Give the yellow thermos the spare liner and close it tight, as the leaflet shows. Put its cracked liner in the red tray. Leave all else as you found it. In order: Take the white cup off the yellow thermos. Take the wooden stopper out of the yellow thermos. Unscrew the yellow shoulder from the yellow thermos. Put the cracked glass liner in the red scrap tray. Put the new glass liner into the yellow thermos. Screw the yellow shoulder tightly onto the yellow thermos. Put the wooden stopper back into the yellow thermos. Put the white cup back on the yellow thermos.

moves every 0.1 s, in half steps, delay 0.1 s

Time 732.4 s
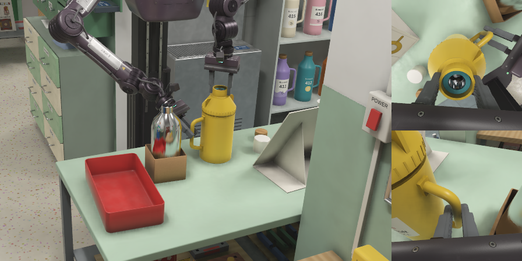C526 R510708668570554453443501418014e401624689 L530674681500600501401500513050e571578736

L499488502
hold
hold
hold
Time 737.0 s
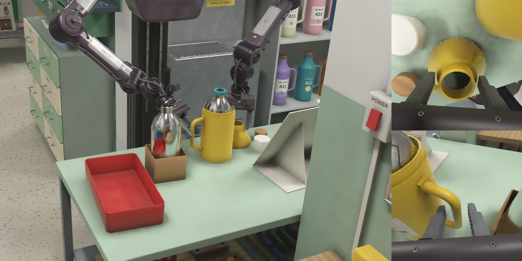C526 R510708668569554453444500417035e401624689 L550720713500600500400500502068e589602754

hold
hold
R488490511 L499478502
R476478521 L499454502498500499494
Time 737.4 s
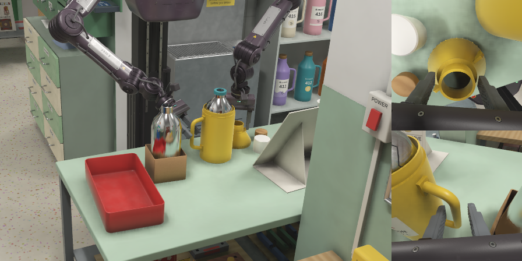C526 R509707669569554453444500417035e400624690 L550719713500600501400500502068e590601754

R463468527 L499426502
R456462529502500501500 L499404504500500500500
R460460524507500509500 L499392504e515442516
R471462517512500519500 L499390502
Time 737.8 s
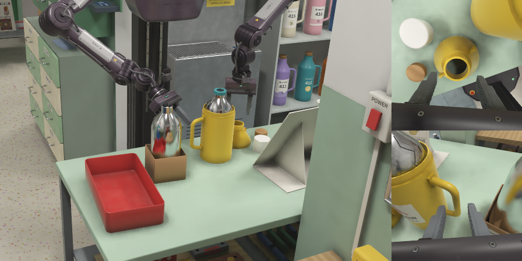C526 R501699674568558454444500417035e390617692 L550699713500600499400500502062e594591758

R477462511517500525500 L499390496e507442515
R480462510520500528500 L494392492e498442506
R478460507521500531500e502454484 L482400474
R476460506519500530522e517458476 L466414452e467452461
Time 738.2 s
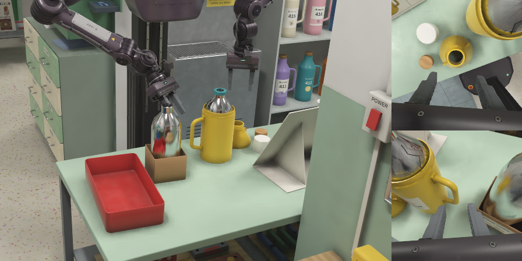C526 R496691677555575464444501417035e386607691 L548676710500600499400500502062e594579760

R475460504519500530500 L453442430e446460436
R475460504521500531500 L445468417e429464424
R473458503521502531500 L442486412e423478424
R473458505521502531500 L445494417e425496431
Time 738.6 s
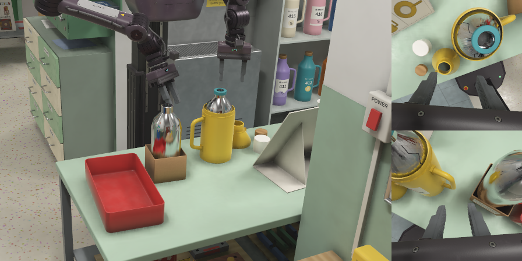C526 R491684677539588474444501417040e391602686 L538668695500600500400500502062e585572750

R476456508520502533500 L454500437
R478456509520502533500e558464470 L470498458
R478454509521500531500e556450475 L488498481
R478454509519500530500e554444479 Le490502492
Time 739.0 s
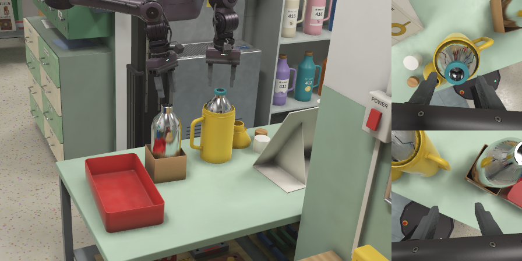C526 R485674679516598490444501417057e403592680 L529667681500600501400500502062e571572738

R481458510516502527500e552446485
R484466509513502522500e544458490
R490480505508500513500e527474495
hold
